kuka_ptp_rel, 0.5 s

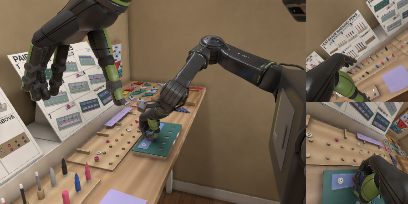R joints 109 30 -115 114 -114 86 -61, 479 -139 20, 0 0 -100, 84 -54 0, 0, tips 18 40 105, 20 50 106, 7 43 66, -10 41 59, -21 40 53. L joints -4 134 34 102 119 -70 34, 423 285 327, 0 0 -100, -100 0 0, 96, tips 15 12 123, 21 -106 124, 4 -106 125, -13 -107 122, -28 -104 102. Torso joints 329. Base. Camera 214 566 435, 31 -89 -34, -94 -33 0

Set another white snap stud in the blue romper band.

R: PTP_REL {A1 0.64, A2 -0.32, A3 -0.31, A4 -6.40, A5 2.67, A6 0.31, A7 -1.39}
R: GRIP(7.3)
R: SET_thumb({thumb_x -1.3, thumb_y -13.9, thumb_z 4.0})
R: SET_index({index_x -1.7, index_y 16.2, index_z 3.3})
R: SET_middle({middle_x 0.0, middle_y -0.1, middle_z 8.2})
R: SET_ring({ring_x 0.1, ring_y -0.2, ring_z 5.3})
R: SET_little({little_x -0.4, little_y -0.3, little_z 4.2})
L: PTP_REL {A1 0.02, A2 -0.12, A3 -0.12, A4 0.30, A5 -0.17, A6 0.18, A7 0.16}
SET_torso({t1 1.6})
